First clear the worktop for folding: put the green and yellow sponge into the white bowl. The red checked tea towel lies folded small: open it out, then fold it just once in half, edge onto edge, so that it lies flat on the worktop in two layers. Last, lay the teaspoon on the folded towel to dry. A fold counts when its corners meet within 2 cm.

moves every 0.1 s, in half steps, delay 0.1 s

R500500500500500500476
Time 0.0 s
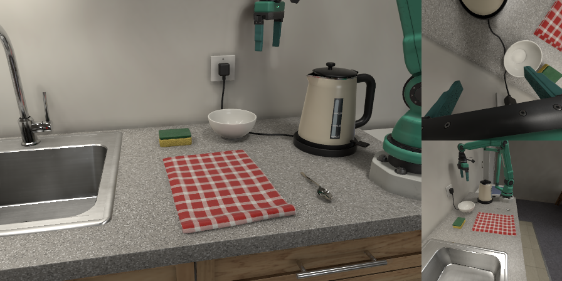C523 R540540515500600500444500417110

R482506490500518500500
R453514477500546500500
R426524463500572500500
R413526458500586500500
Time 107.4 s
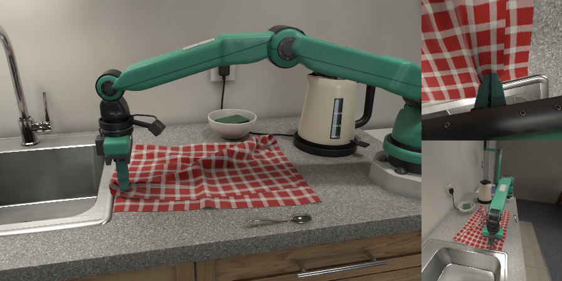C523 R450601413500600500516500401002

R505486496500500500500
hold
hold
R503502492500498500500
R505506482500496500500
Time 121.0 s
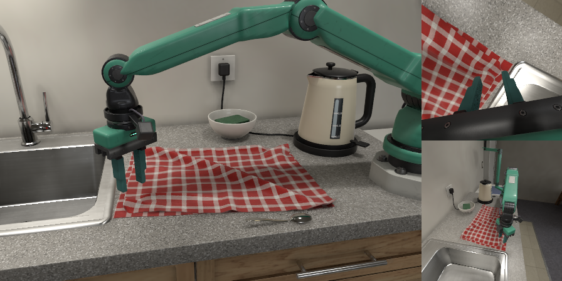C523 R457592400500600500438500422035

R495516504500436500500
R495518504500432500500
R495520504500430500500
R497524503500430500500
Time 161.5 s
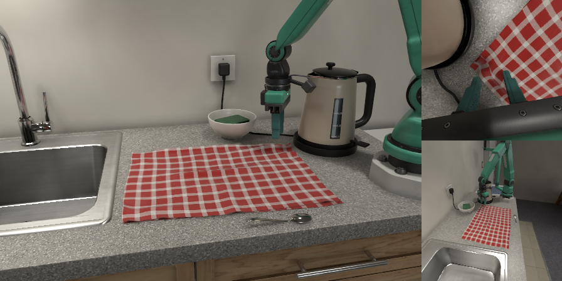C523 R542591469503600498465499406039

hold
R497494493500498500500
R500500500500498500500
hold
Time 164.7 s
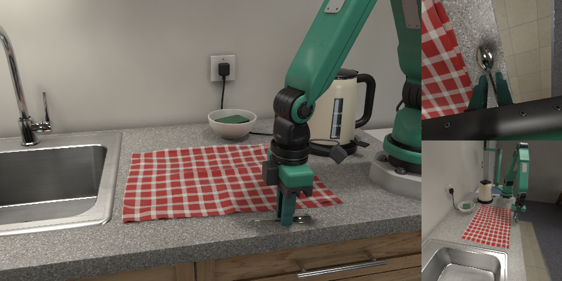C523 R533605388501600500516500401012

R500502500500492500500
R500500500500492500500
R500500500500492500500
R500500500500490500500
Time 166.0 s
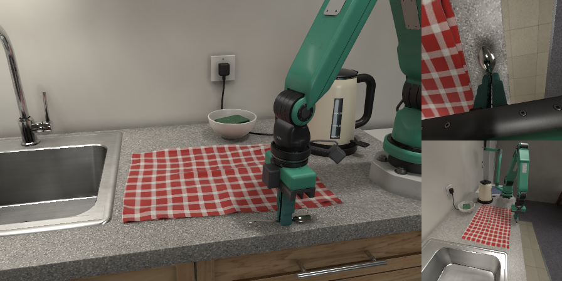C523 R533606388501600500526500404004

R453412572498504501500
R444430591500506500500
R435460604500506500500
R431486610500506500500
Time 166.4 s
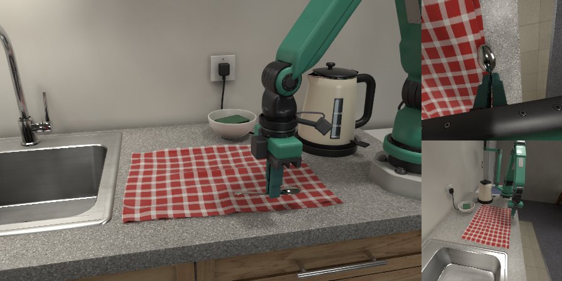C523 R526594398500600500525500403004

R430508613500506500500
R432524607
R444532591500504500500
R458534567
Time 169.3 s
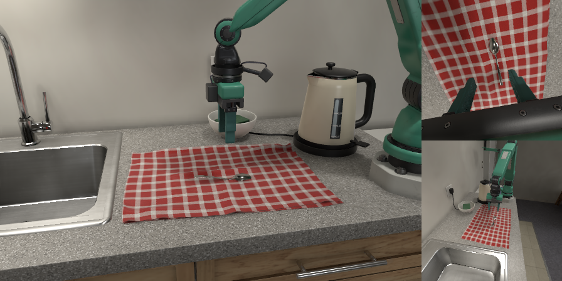C523 R506574434500600500519500402060

R497424517
R498460510
hold
hold
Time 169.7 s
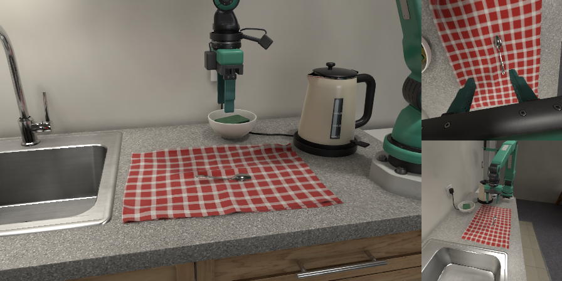C523 R505562436500600500520500402060

hold
hold
hold
hold
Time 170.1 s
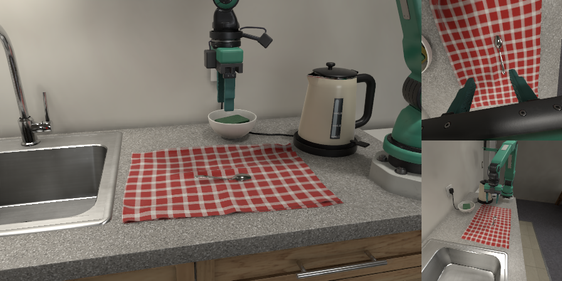C523 R505562437500600500519500402060

hold
hold
hold
hold
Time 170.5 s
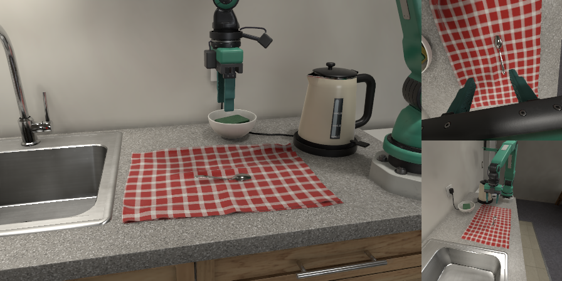C523 R505562437500600500520500402060

done
